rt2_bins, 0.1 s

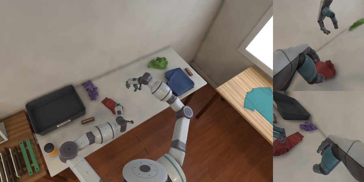R 870 -382 168, 0 0 -100, 91 43 0, 50, tips 21 23 153, 29 94 155, 6 93 154. L 777 -177 69, 46 -13 -88, -84 25 -48, 54, tips 21 -21 153, 30 -95 155, 6 -95 155. Base. Camera 142 183 1546, 41 -36 -84, -55 -83 8

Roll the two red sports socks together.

0 128 128 128 128 128 128 148 128 128 128 128 128 128 128 128 128 128 128 124 128 128 128 143 128 128 128 128 129 128 128 130 128 128 128 128
